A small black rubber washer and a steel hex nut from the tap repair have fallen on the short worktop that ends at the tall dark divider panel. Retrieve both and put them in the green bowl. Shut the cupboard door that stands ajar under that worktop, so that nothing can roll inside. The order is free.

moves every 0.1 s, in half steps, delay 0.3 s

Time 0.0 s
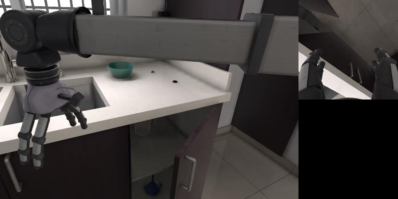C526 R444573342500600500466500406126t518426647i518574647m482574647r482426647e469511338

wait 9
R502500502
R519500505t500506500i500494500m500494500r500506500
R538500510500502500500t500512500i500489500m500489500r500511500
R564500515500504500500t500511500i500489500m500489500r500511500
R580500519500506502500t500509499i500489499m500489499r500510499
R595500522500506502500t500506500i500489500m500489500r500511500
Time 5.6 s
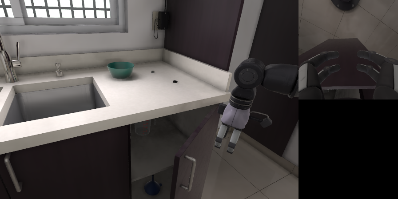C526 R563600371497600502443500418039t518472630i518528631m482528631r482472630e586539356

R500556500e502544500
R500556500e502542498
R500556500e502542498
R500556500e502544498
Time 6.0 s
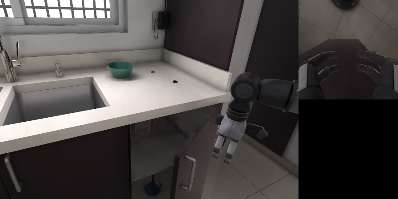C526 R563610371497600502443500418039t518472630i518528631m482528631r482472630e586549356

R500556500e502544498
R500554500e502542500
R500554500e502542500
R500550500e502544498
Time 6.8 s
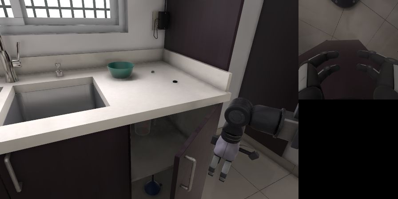C526 R563630371497600502443500418039t518472630i518528631m482528631r482472630e586569356

hold
hold
R491500506505500505500
R480498514508500511500
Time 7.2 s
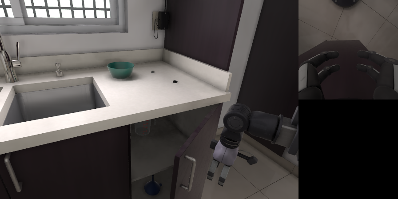C526 R563634371497600502443500418039t518472630i518528631m482528631r482472630e586572356

R471496521511500516500
R466494526513500518500
R466492524513500516500
R469492520511500516500
R474492517509500515500
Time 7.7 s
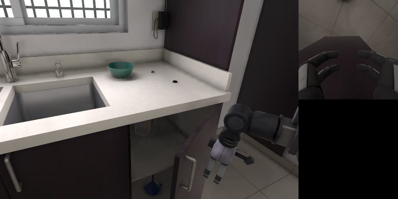C526 R560633374491599506443500418039t518472630i518528631m482528631r482472630e587572356

R478492516508500513500
R478492516508500511500
R478490516508500511500
R480490514508504511500
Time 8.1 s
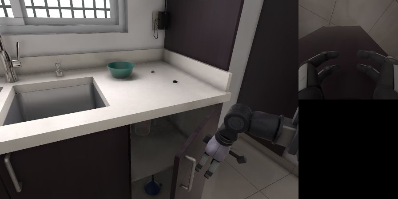C526 R552632379478596515443500418039t518472630i518528631m482528631r482472630e587572356

R480490512508506511500
R480490512508508511500
R480488514508508511500
R478486516510508512500
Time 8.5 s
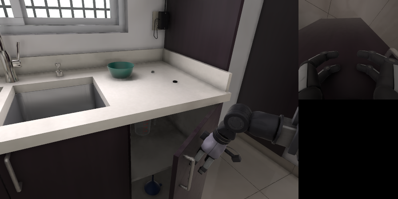C526 R547629383470593521442500419039t518472630i518528631m482528631r482472630e586572356

R476482516513510514500
R476482516513510514500
R477482518513510514500
R479480518513508514500
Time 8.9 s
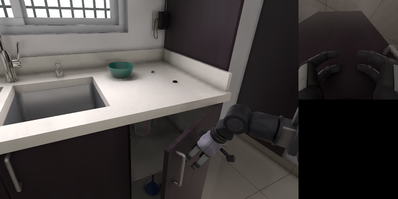C526 R542627386464589529437500423039t518472630i518528631m482528631r482472630e586572354

R480478516513508514500
R480476516512508512500
R479474518512508512500
R477476520512510512500
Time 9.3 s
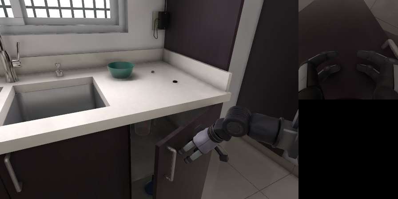C526 R537623390458581540431500427039t518472630i518528631m482528630r482472630e585573352

R476480524510510510500
R471490531507514505500
R464496539502518502500
R462500541500518500500
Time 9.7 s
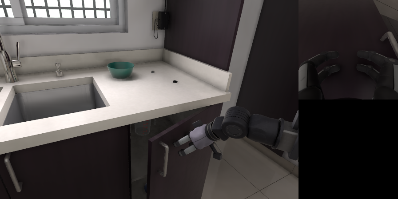C526 R533618394454574549427500431039t518472630i518528631m482528630r482472630e583572351

R467500542500518500500
R472500537500516500500
R477498530500514500500
R482498525500512500500
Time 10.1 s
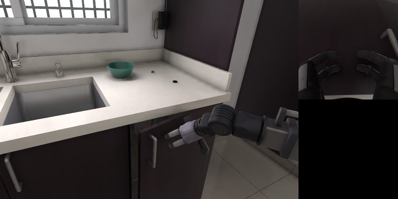C526 R525616402458571557419500441039t518472630i518528631m482528630r482472630e573572355

R487500520500510500500
R496500503500506500500
R505500483500504500500
R513498469500506500500
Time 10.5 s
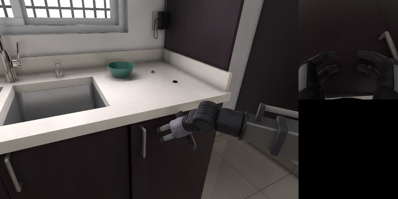C526 R520616410465571562413500451039t518472630i518528631m482528630r482472630e564572360

R514500465500506500500
R511500472500506500500
R509500480
R504500489
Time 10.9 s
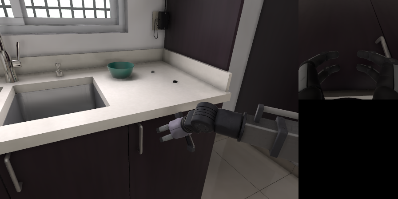C526 R521616408467571563411500454039t518472630i518528631m482528630r482472630e563572357

hold
hold
hold
R500498500
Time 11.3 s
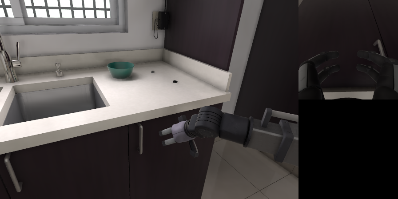C526 R523616403469570564410500457039t518472630i518528631m482528630r482472630e564572352

R500492500e498492500
R500482500e498482500
R500474500e498474500
R500466500e498466500
R500458500e500460498
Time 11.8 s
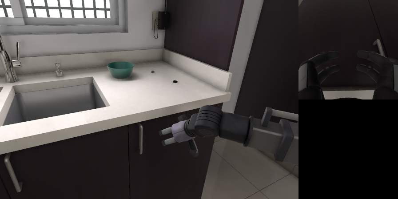C526 R523615403469571564410500457039t518472630i518528631m482528630r482472630e564572352

R500450500e499456496
R500444500e501456494
R500444500e501458494
R500448500e500456498
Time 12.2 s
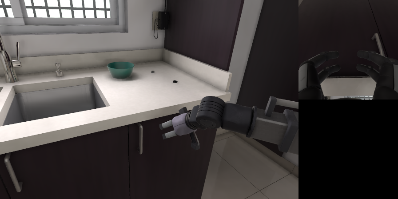C526 R523606403469570564410500457039t518472630i518528631m482528630r482472630e564564352

R500448500e498456498
R500450500e498456498
R500450500e498456500
R500448502e500458498
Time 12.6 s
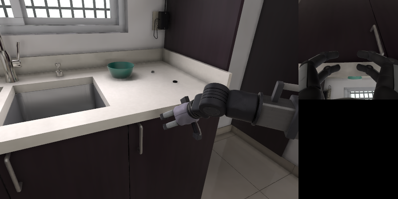C526 R523596403469569565410500457039t518472630i518528631m482528630r482472630e565554352

R500448502e500458498
R500448500e500456498
R500450500e500458498
R500450500e500458498
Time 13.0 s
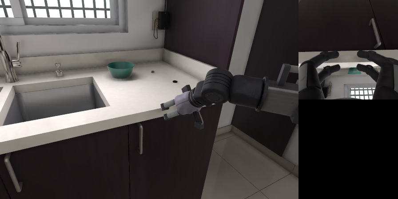C526 R523586403469569565410500457039t518472630i518528631m482528630r482472630e565544352

R500450500e500458498
R500450500e500456498
R500450500e498456498
R500450500e500456498
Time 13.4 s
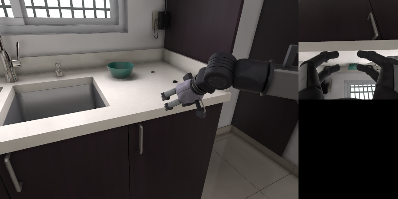C526 R523576403469569565410500457039t518472630i518528631m482528630r482472630e565534352

R500448500e500456498
R500448500e500456498
R500448500e500456498
R500450500e498456498
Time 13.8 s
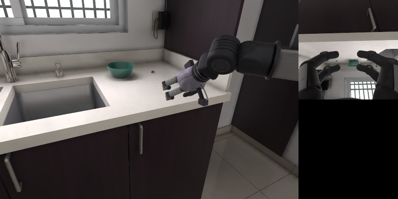C526 R523566403469569565410500457039t518472630i518528631m482528630r482472630e565524352

R500450500e498456498
R500452500e498458500
R500458500e496458503
R500466500e497462505
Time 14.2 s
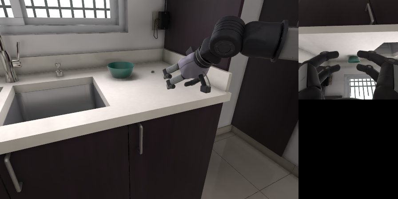C526 R523556403469569565410500457039t518472630i518528631m482528630r482472630e565514352

R500476500e496474503
R500488500e498488500
hold
hold
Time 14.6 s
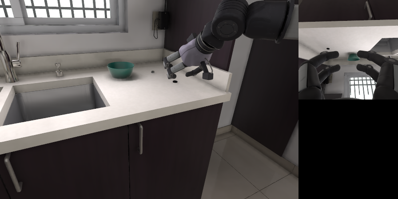C526 R523547403469571564410500457039t518472630i518528631m482528630r482472630e564505352

R501508518495508497500
R502516538491518493500
R505526562483528493500
R506532582477536494500
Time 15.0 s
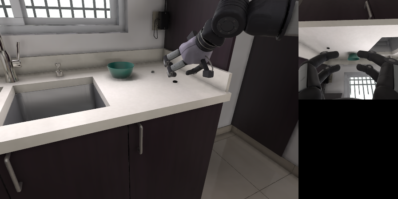C526 R523547403470571564409500458039t518472630i518528631m482528630r482472630e564503352

R506534594473542495500
R507534602469546495500
R510532604469546497500
R510530604467546499500
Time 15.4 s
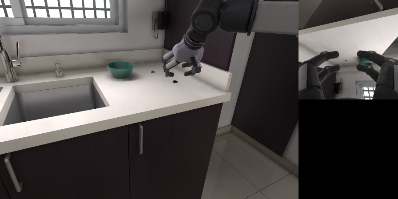C526 R524552415485579559403500476039t518472630i518528631m482528630r482472630e556503366

R510528608468546503500
R511524610469548507500
R512518607469548509500
R512512605471546511500
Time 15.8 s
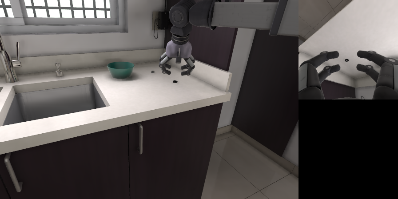C526 R527560440506593537401500515039t518472630i518528631m482528630r482472630e544503397

R511510602474544513500
R511506587478538514500
R510504567484530513500
R505502542489518508500
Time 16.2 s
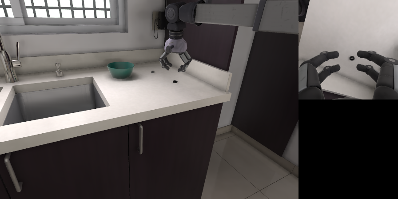C526 R530564463507599513413500549039t518472630i518528631m482528630r482472630e542503433

R501500520494508503500
hold
hold
hold
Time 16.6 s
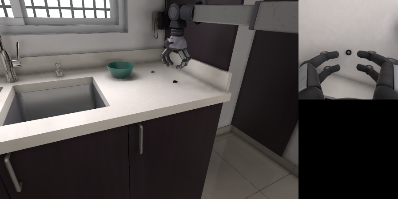C526 R531565475501600501424500565039t518472630i518528631m482528630r482472630e546503455

hold
R500500500
R500504500
R500514500e502514500
R500532500e502530500
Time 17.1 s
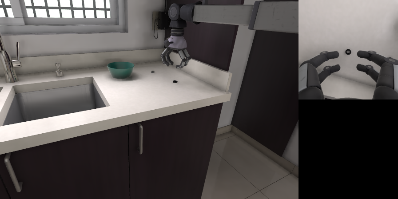C526 R531565476501600500424500565039t518472630i518528631m482528630r482472630e547503456

R500546500e502542500
R500556500e502544500
R500558500e502544500
R500556500e502544500
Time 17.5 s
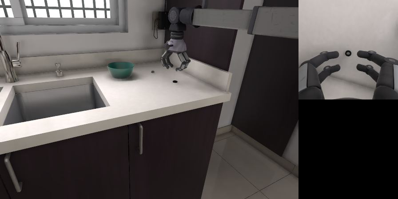C526 R531569476501600500424500565039t518472630i518528631m482528630r482472630e547507456

R500558500e502544500
R500552500e502544500
R500536500e502536500
R500516500
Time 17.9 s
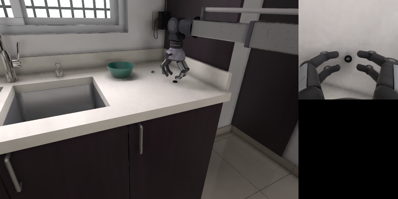C526 R531580476501600500424500565039t518472630i518528631m482528630r482472630e547517456

hold
hold
hold
hold
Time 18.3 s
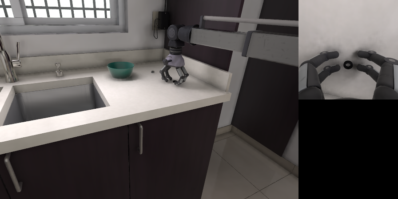C526 R531586476501600500424500565039t518472630i518528631m482528630r482472630e547524456

R500502500
hold
R500504500
R500506500
R500508500
R500508500
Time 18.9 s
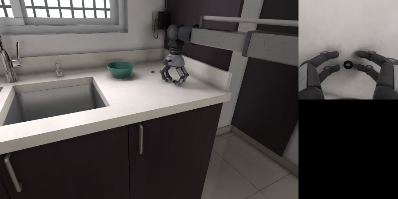C526 R531586476501600500424500565039t518472630i518528631m482528630r482472630e547524456

R500500500
Rr500500501
Ri500500501
hold
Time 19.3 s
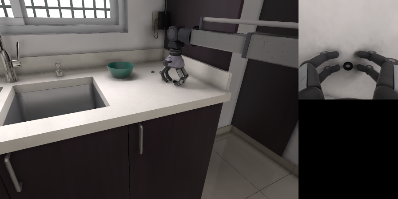C526 R531587476501600500424500565039t518472630i518528630m482527630r482472630e547526456

hold
hold
Rt500506500i500494500m500494500r500506500
Rt500512500i500488500m500488500r500512500
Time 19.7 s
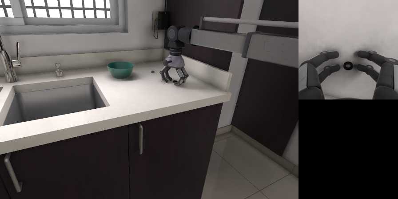C526 R531587476501600500424500565040t518472630i518528630m482528630r482472631e547525456

Ri500488500m500488500r500512500
R500500500500498500500t500508500i500490500m500490500r500510500
Rt500505500i500495500m500499500r500501500
Rt500493500i500499500m500498499r500502499
Rt500494499i500498498m500495497r500505497
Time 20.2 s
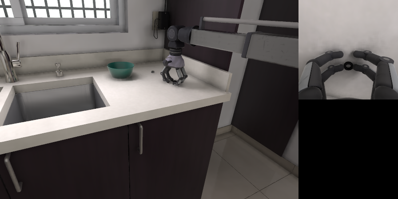C526 R531587476501600500424500565018t518483630i518517630m482518631r482482631e547525456

Ri500497498m500494497r500507497
hold
Rm500494498
hold
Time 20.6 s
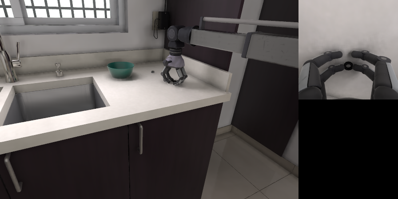C526 R531587476501600500424500565018t518480630i518514630m482518630r482482631e547525456

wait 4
R500494500e500492500
R500478500e500478500
R500462500e500464500
R500448500e500456500
R500442500e500456500
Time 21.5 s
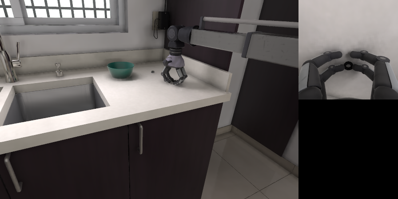C526 R531586476501600500424500565016t518480629i518511629m482518631r482483631e547525456

R500444500e500456500
R500442500e500456500
R500448500e500456500
R500462500e500462500
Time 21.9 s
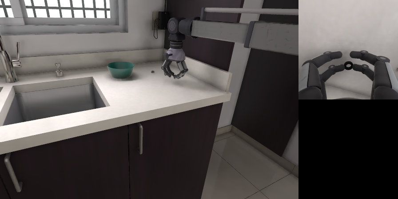C526 R531578476501600500424500565016t518480629i518511629m482518631r482483631e547516456

hold
hold
hold
hold
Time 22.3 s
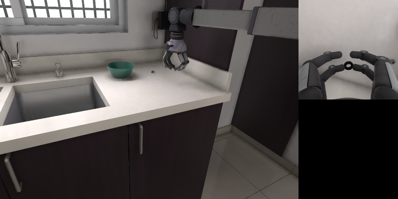C526 R531568476501600500424500565016t518480629i518511629m482518631r482483631e547506456

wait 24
R498500500
R485500505498506502500
R468500512497512505500
R446500519495518507500
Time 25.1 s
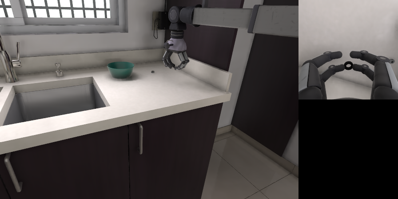C526 R531567476501600500424500565016t518480629i518511629m482518631r482483631e547506456

R429500524493524507500
R414500529491530510500
R410498530492532512500
R408496530492534512500
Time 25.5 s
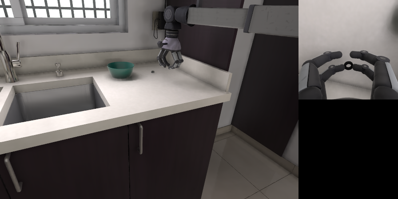C526 R522567479497600497431499573016t518480629i518511629m482518631r482483631e542506460

R406496530492534514500
R406496530494534513500
R408494530494534513500
R408492530494534515500
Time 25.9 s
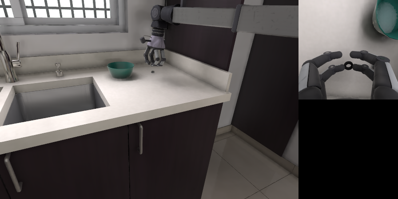C526 R502567485487599493452500587016t518480629i518511629m482518631r482483631e528506470

R410492530496532515500
R407492528498532514500
R409492528498532514500
R417490526500530514500
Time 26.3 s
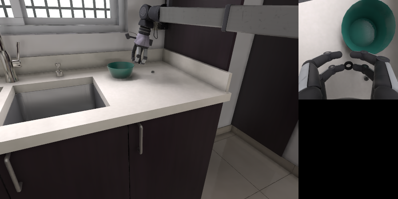C526 R481565492476597493476500597016t518480629i518511629m482518631r482483631e515506477

R429492522500526512500
R450494515502518510500
R466496512501512506500t500501499r500506497
R485496507i500499499m500492496r500507497
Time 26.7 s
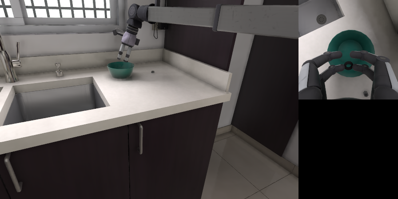C526 R462564498465594500499500600016t518480629i518511629m482518631r482483630e502506480

R496498503500502502500t500502499i500498498m500491496r500508496
Ri500497498m500491495r500509496
Ri500498499
R500500500
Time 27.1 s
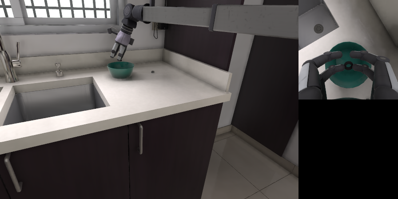C526 R455563501462593502506500600015t518480629i518511628m482518631r482483630e496506481

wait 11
R500510500e500510500
R500528500e500528500
R500546500e496540501
R500552500e494544501
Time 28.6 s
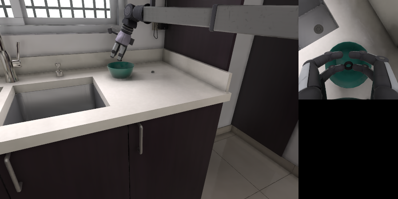C526 R456563500461592503507500600011t518482628i518509627m482518631r482483630e497506481

R500552500e496544501
R500546500e500542500
R500532500e502534500
hold
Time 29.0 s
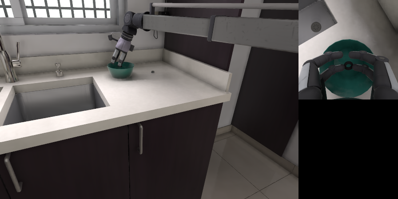C526 R456571500462593503507500600011t518482628i518509627m482518631r482483630e496514481

R500500500
hold
hold
hold
